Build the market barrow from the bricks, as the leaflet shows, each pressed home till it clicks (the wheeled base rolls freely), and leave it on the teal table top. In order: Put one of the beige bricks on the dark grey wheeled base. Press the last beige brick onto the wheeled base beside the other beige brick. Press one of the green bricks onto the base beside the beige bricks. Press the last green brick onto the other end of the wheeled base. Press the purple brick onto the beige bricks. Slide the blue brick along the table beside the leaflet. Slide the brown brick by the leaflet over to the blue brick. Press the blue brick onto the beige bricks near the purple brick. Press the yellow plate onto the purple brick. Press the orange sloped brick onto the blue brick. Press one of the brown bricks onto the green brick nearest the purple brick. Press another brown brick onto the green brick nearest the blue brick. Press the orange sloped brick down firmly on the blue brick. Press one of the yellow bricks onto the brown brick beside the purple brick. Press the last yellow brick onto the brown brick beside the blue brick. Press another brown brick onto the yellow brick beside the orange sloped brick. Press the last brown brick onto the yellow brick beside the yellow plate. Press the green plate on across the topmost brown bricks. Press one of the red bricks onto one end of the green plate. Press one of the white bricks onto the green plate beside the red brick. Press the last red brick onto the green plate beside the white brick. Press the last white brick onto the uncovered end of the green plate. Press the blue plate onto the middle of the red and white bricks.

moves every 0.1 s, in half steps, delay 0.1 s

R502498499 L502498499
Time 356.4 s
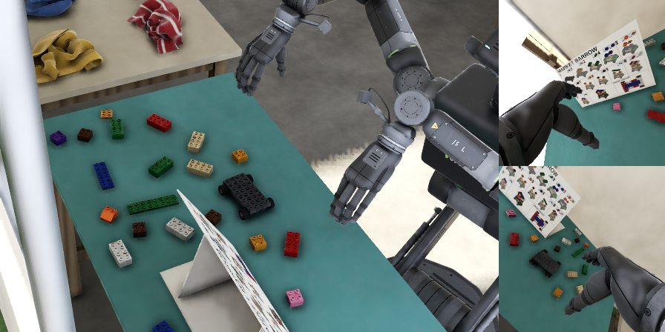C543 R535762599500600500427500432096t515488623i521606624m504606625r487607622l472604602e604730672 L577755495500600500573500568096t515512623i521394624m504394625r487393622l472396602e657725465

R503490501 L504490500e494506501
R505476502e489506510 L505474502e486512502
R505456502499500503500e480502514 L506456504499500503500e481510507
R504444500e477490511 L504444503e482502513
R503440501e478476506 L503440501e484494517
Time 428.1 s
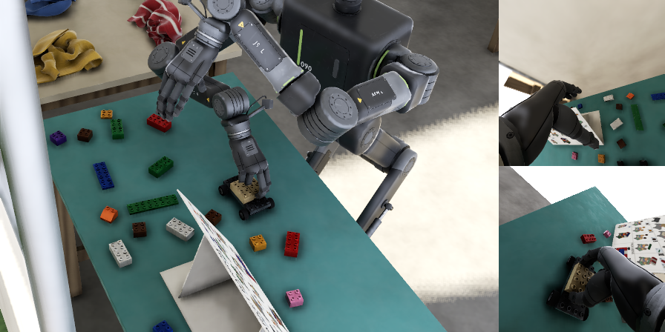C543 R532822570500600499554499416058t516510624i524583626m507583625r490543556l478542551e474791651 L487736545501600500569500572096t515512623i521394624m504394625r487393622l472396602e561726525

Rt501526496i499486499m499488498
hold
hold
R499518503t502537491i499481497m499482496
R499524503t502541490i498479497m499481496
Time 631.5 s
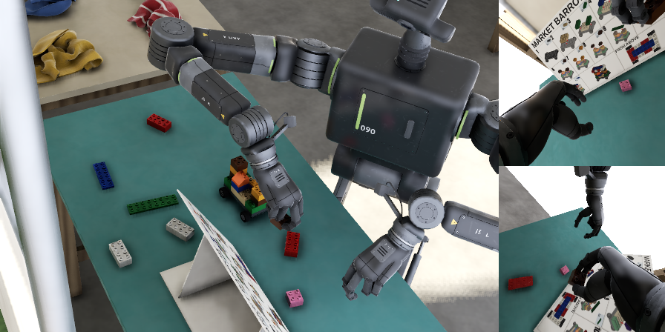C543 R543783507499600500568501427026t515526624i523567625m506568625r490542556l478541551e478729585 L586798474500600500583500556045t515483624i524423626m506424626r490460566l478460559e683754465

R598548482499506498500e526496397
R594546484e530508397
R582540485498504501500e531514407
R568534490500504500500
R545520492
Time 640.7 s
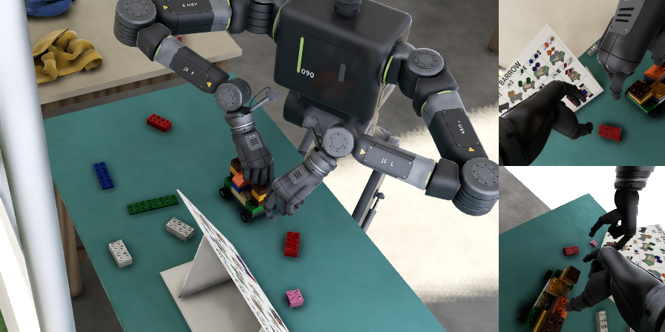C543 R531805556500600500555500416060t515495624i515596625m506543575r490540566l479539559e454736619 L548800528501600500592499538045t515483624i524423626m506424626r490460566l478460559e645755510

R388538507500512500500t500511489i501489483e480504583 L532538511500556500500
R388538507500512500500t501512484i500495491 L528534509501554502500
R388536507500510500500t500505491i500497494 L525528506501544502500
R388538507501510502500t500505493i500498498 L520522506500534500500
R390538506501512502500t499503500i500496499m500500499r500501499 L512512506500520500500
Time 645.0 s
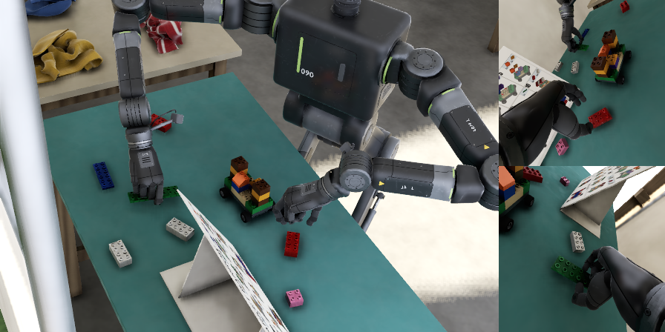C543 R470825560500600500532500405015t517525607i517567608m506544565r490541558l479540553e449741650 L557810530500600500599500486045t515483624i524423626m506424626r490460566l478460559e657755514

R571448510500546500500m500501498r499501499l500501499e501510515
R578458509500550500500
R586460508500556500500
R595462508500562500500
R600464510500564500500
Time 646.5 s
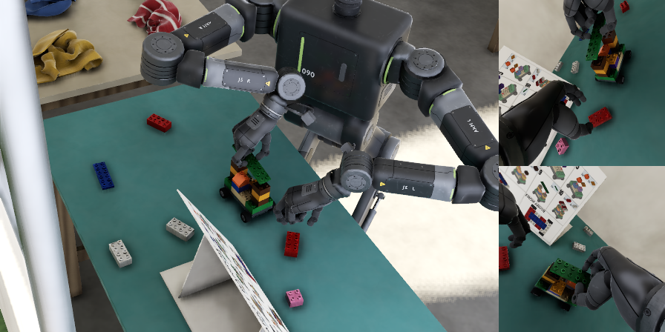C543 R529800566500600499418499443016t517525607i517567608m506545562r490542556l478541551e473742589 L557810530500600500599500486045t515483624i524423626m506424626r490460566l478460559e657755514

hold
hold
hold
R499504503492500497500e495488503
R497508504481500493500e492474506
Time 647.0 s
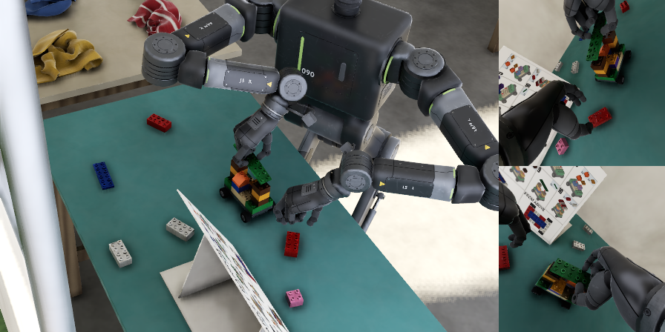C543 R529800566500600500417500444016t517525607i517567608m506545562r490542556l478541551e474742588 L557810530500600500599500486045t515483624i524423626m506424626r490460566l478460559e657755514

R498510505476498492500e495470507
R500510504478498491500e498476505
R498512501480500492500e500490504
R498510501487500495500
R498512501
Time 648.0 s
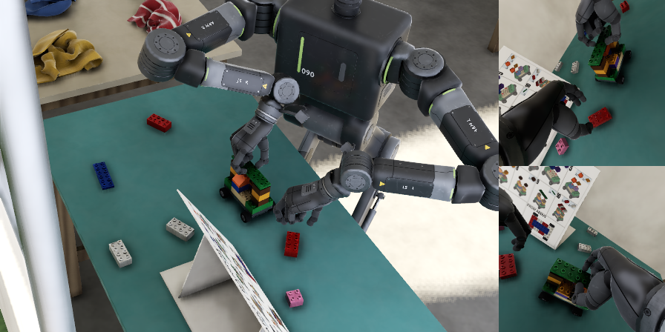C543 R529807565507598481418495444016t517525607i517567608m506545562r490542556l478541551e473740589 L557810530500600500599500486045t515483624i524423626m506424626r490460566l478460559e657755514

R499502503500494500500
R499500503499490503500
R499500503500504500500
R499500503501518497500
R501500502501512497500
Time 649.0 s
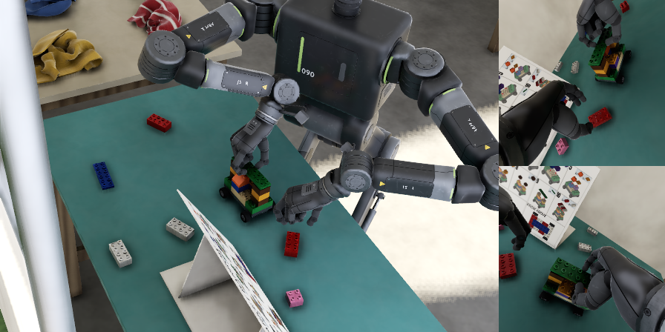C543 R529808566507598481417495444016t517525607i517567608m506545562r490542556l478541551e473741589 L557810530500600500599500486045t515483624i524423626m506424626r490460566l478460559e657755514

hold
R500498500
R500494500
R500492500e499488498
R499490503
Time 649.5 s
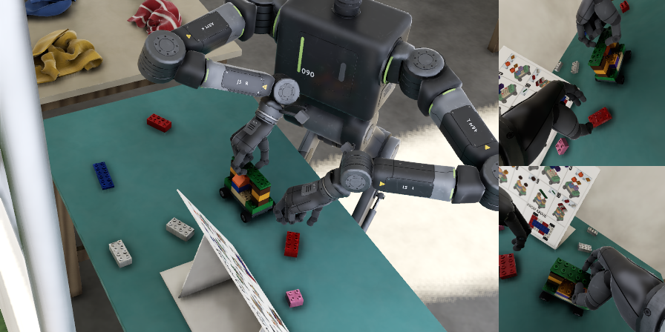C543 R529807565507598481417495444016t517525607i517567608m506545562r490543556l478542551e473741589 L557810530500600500599500486045t515483624i524423626m506424626r490460566l478460559e657755514

R499490503
hold
hold
hold
R499498503501500497500
R498500505500498496500
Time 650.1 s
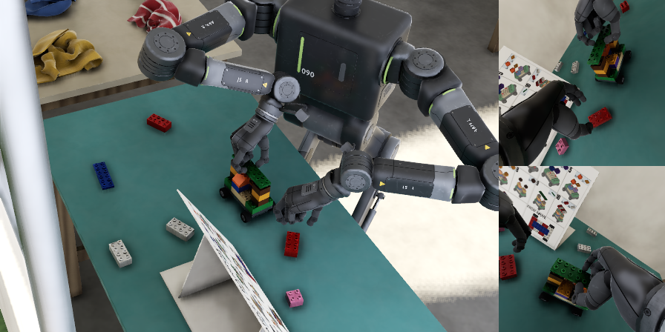C543 R529806565507598481417495444016t517525607i517567608m506545562r490543556l478542551e473739589 L557810530500600500599500486045t515483624i524423626m506424626r490460566l478460559e657755514

hold
R499504503
R501506502
R501506502
R499506503
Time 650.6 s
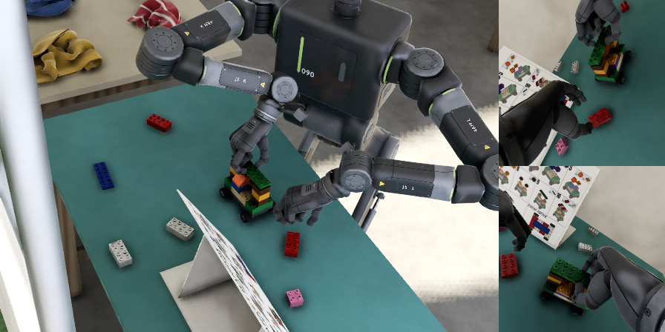C543 R529807566509598481418496443016t517525607i517567608m506545562r490543556l478542551e471740591 L557810530500600500599500486045t515483624i524423626m506424626r490460566l478460559e657755514

R499504503
R498502501501494502500
R500502500501490502500
R499500503500504500500
R497500504501518497500
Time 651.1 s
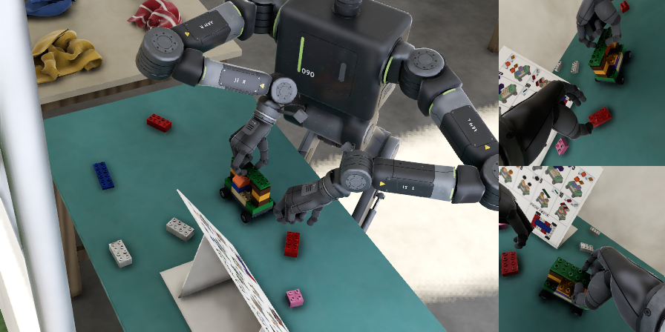C543 R529808566509598481420496440016t518525607i517567608m506545562r490543556l478542551e471740591 L557810530500600500599500486045t515483624i524423626m506424626r490460566l478460559e657755514

R499500503501512497500
R499500503500498500500
R499500503500492500500
hold
hold
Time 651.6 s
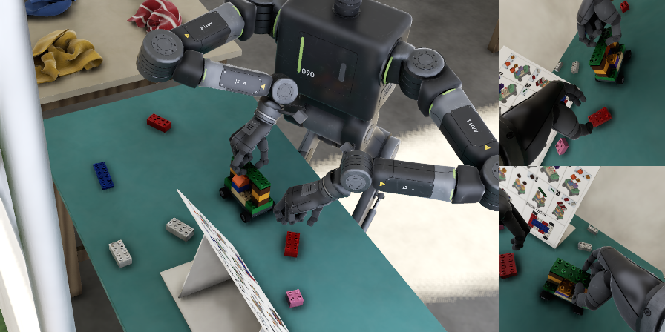C543 R529808566509598481417497444016t517525607i517567608m506545562r490543556l478542551e471741591 L557810530500600500599500486045t515483624i524423626m506424626r490460566l478460559e657755514

hold
hold
Rt500503499i501496498
R499498503t501500500i500499500
Rt500499500i500501500
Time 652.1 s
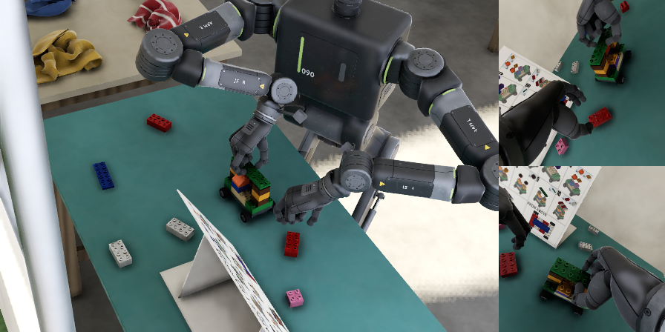C543 R529808566509598482418497443016t517525607i517567608m506545562r490543556l478542551e471741591 L557810530500600500599500486045t515483624i524423626m506424626r490460566l478460559e657755514

Rt500498500i500502500
R500496500t499497500i499503500
R500494500t499497500i499504500m500500501r500500501e504492498
R500482500t499495500i499507500m500499505r500497503l500499504e502482499
R503472496501502502500m500499506r500498506l500499503e506480495
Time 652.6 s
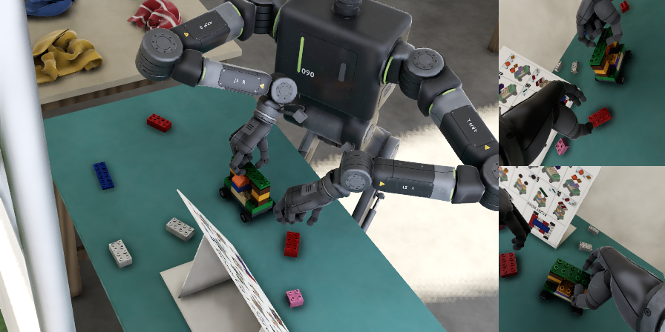C543 R529807566509598482418497443021t517522607i517570608m506545563r490543556l478542551e471741591 L557810530500600500599500486045t515483624i524423626m506424626r490460566l478460559e657755514

R510470489508512503500m500500506r500499504l501498506e517482481
R518480478515524504500m500500506r500500503l501499504e539476461
R523486469520532504500m500500505r500500502l501499504e557468453
R524488466520534506500r500500502l500500502e560460454
R525488468521534508500m500500502r500500502e562460457
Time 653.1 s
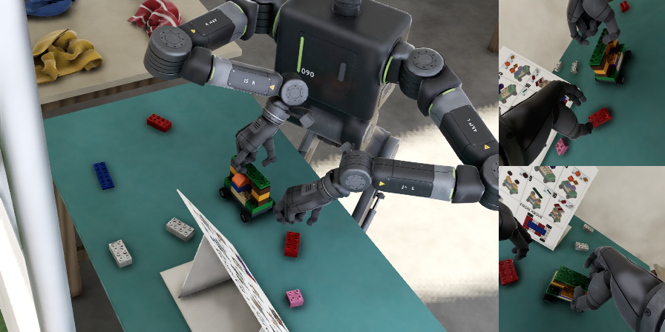C543 R532802562505599489411500455027t516518607i516576608m506543572r490540562l479539558e478735585 L557810530500600500599500486045t515483624i524423626m506424626r490460566l478460559e657755514

R522488472520532508500r500500502l500500501e564460463
R516490481513520505500r500500502e542472477
Rr500500502e516490492
hold
hold
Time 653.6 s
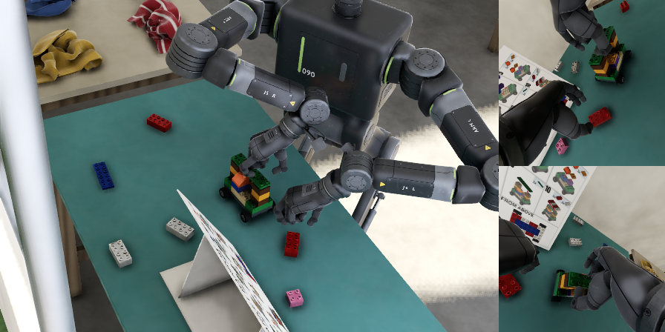C543 R536801556499600502403500474027t516518607i516576608m506543574r490540565l478539560e490727578 L557810530500600500599500486045t515483624i524423626m506424626r490460566l478460559e657755514

hold
hold
hold
Rt513507503i500506502m500500506r500500501
Rt538526501i501527509m498511531r500500517l500499506
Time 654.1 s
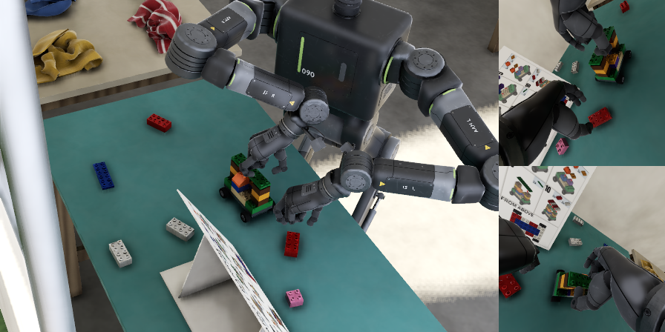C543 R536801556500600502403500474027t516518607i516576608m506543574r490540566l478539560e490728578 L557810530500600500599500486045t515483624i524423626m506424626r490460566l478460559e657755514

Rt549546490i505551500m497554550r496527548l496508530
Rt537559474i509552489m498597527r493578545l487543543
Rt508560466i508534485m500595492r493597514l478572524
Rt489542474i506516488r497574483l485568497
Rt486520487i503504496m501512491r500523488l491536487
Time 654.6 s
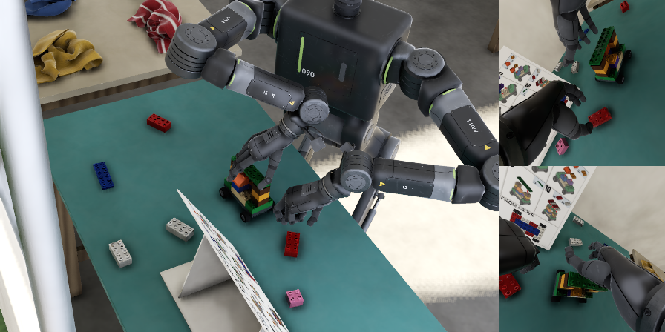C543 R536801556500600502403500474038t573583586i524636604m503634617r483612619l464579605e489728578 L557810530500600500599500486045t515483624i524423626m506424626r490460566l478460559e657755514

Rt496501502i498491509m500492507r500503497l499513491
Rt496487510i491462525m499452521r501476514l501496503
Rt489473514i491431527m500411500r503433511l508464514
Rt477461508i496422512m502413466r506409476l516430497
Rt467456495i499450501m503448453r506432451l517434466
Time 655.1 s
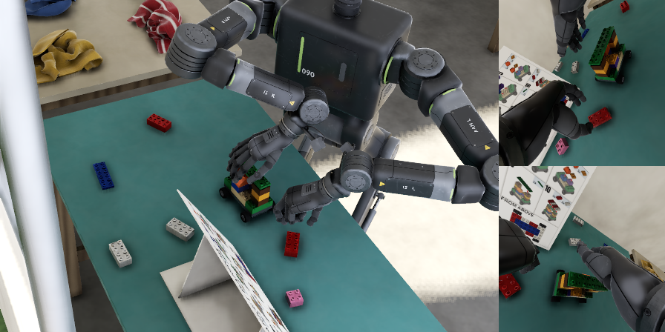C543 R536801556500600502403500474000t555589586i518603625m503595625r484607619l460604599e489728578 L557810530500600500599500486045t515483624i524423626m506424626r490460566l478460559e657755514

Rt475470493r503474454l506463457
Rt485483494i500494499r501497479l505492473
Rt495495498m500499494r500500493l503500492
R498500501t498497499i500495499l501500497
R499508503r500500499
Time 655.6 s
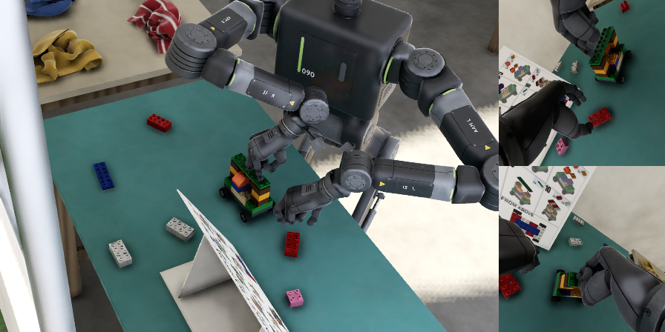C543 R536801556500600502403500474000t522546581i517552626m506544578r490540568l477539562e490728578 L557810530500600500599500486045t515483624i524423626m506424626r490460566l478460559e657755514

R500518504498500501500
R500524504
R500524504
R501524506
R501524506i500502501
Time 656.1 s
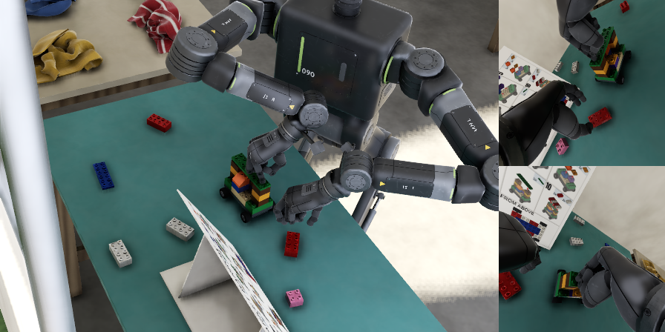C543 R536804556499600501403499474000t521544580i518545623m506543574r490540566l478539560e490730577 L557810530500600500599500486045t515483624i524423626m506424626r490460566l478460559e657755514

hold
R502522508
R503510507i499505502
R505494506
R504482505i498506502e507472501
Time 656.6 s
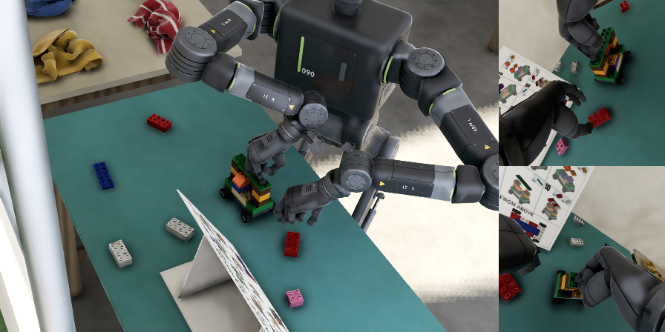C543 R535804556498600500403498475000t521544580i518543623m506543574r490540566l478539560e490730577 L557810530500600500599500486045t515483624i524423626m506424626r490460566l478460559e657755514

R496474506i499505502e505454506
R480476527i500501500e488456517 L499496503
R465488552i500499500e470474525
R457496567e455488531
R453496569i500501500
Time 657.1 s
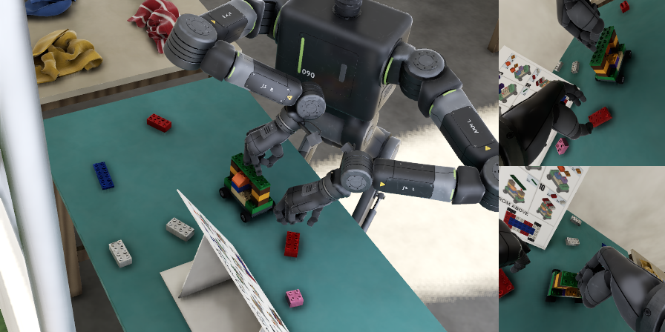C543 R533800561499600501403499474000t521544580i517547624m506543574r490540566l478539560e488722580 L557810530500600500599500486045t515483624i524423626m506424626r490460566l478460559e657755514

R455498568
R457498563e465480534
R473510542i500499500e484488517
R489522519i500498500e495506503
R498532505i500499500e506522488
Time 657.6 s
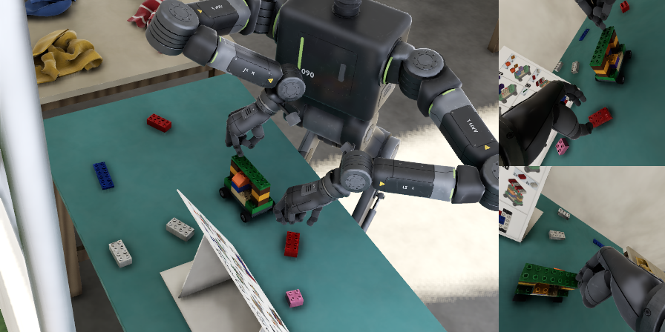C543 R523800576499600501403500474000t521544580i517548624m506543574r490540566l478539560e479720588 L557810530500600500599500486045t515483624i524423626m506424626r490460566l478460559e657755514

R499532503i500501500 Le499494498
R500528504
R502526508i500503501
R502526508
hold
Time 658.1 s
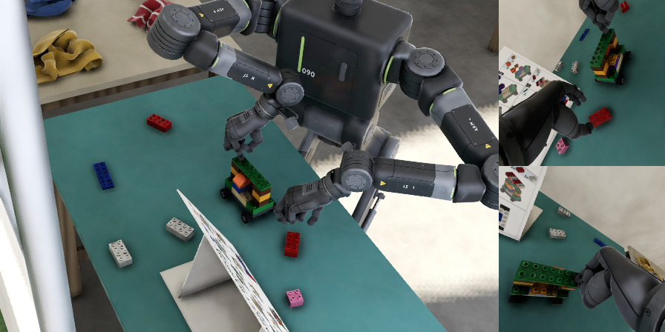C543 R522804576498600500403498474000t521543581i518543623m506543574r490540566l478539560e479722586 L557810530500600500599500486045t515483624i524423626m506424626r490460566l478460559e657754514

Ri499505502
R503522507i498506502
R503506505
R503488505i498506502e504478505
R501474502i498507502e506464508
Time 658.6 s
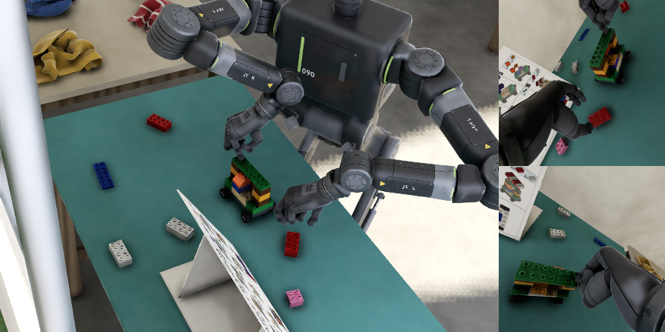C543 R522804576499600500403499474000t521543580i518545623m506543574r490540566l478539560e479722587 L557810530500600500599500486045t515483624i524423626m506424626r490460566l478460559e657754513

R504464494
R527460463i500501500
R546460434
R540474445
R517490476i500502501
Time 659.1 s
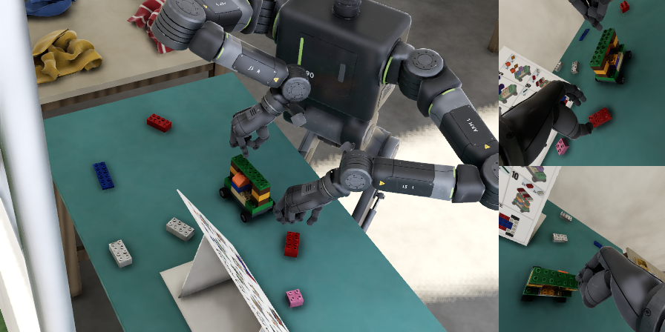C543 R527796569499600501403500474000t521544580i518546624m506543574r490540566l478539560e484715585 L557810530500600500599500486045t515483624i524423626m506424626r490460566l478460559e657754513

Ri500502501
hold
hold
hold
L501520502
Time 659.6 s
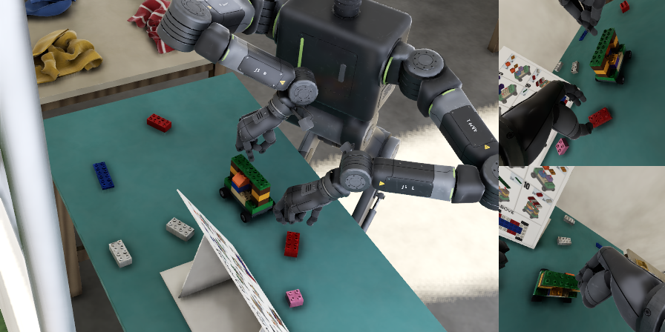C543 R529795566499600502403500474000t521544580i518548625m506543574r490540566l478539560e485715584 L557810530500600500599500486045t515483624i524423626m506424626r490460566l478460559e657754513

R498494501 L501542502
R484480503499494498500 L499550503
R466464503499486498500 L499542503
R442464508500476500500 L497524504
R425470509500468500500
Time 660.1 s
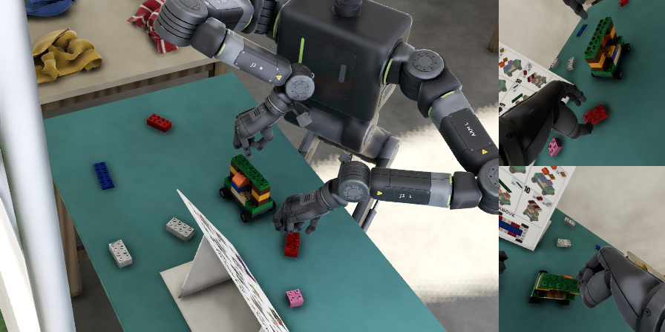C543 R528793566500600501404500472000t521544580i518548625m506543574r490540566l478539560e482712588 L557817530500600500599500486045t515483624i524423626m506424626r490460566l478460559e657758514

R414480510500464500500e414490608
R411484509500462500500e417498622
R411488509500462500500e424508632 L501498502
R414492510500462500500e430522640
R414492510498462501500e443530645
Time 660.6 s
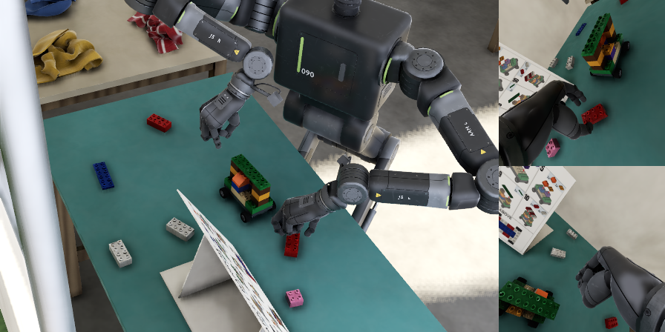C543 R508787567500600502416501446000t521544580i518548625m506543574r490540566l478539560e462710616 L557820530500600500599500486045t515483624i524423626m506424626r490460566l478460559e657759514

R416492509498462501500e456536645
R419492508498464501500
R426492507500468500500
R438494505500474500500
R453496505500480500500
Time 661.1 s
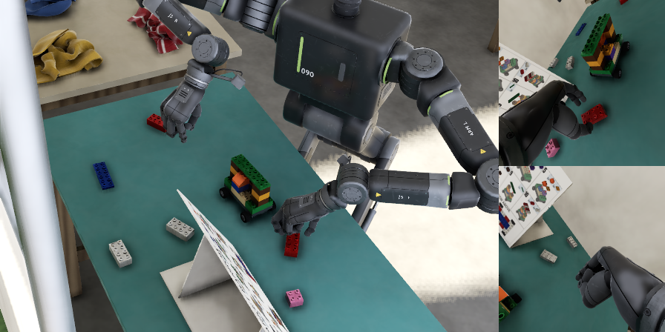C543 R485785570500600501439501420000t521544580i518548625m506543574r490540566l478539560e452720650 L557820530500600500599500486045t515483624i524423626m506424626r490460566l478460559e657759514

R473498504500488500500
hold
hold
hold
R502498499
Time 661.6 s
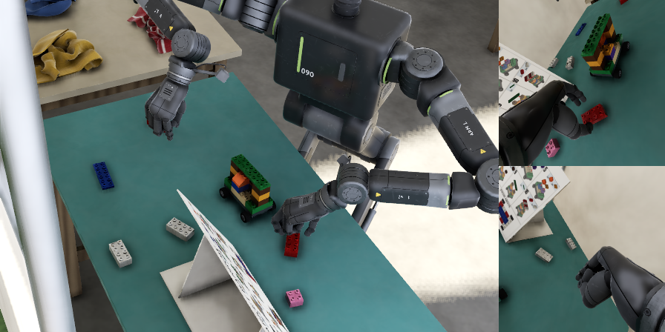C543 R479785570500600501447501415000t521544580i518548625m506543574r490540566l478539560e452724659 L557820530500600500599500486045t515483624i524423626m506424626r490460566l478460559e657759514

hold
R502498499
hold
R502498499
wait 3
L500514500500502500500
L500530500
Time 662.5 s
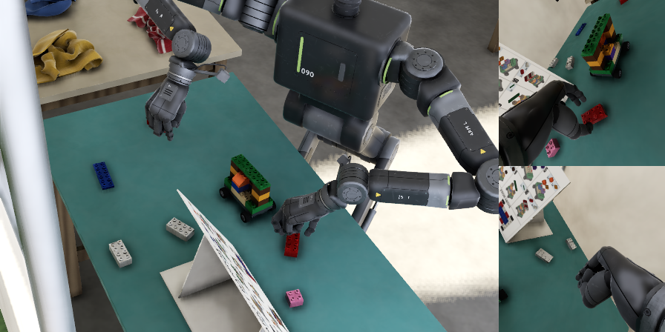C543 R479785570500600501447501415000t521544580i518548625m506543574r490540566l478539560e452724658 L557820530500600500599500486045t515483624i524423626m506424626r490460566l478460559e657759514

L501542502
L503542501
L502534499
L502522499
L500510500
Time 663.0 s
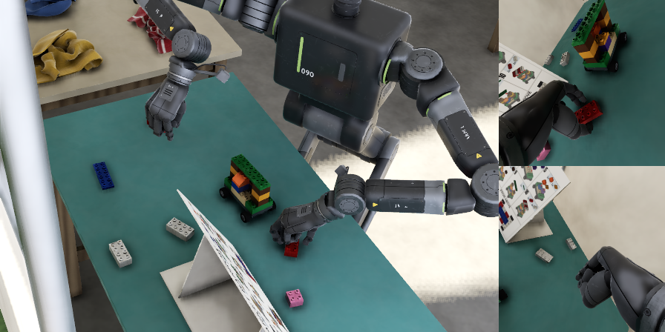C543 R479785570500600501447501415000t521544580i518548625m506543574r490540566l478539560e452724658 L557829530500600500599500485045t515483624i524423626m506424626r490460566l478460559e656763515

L501504502
hold
Lt500497500i500504500m500503500
Lt500495500i500506500m500506500
Lt500495500i500506500
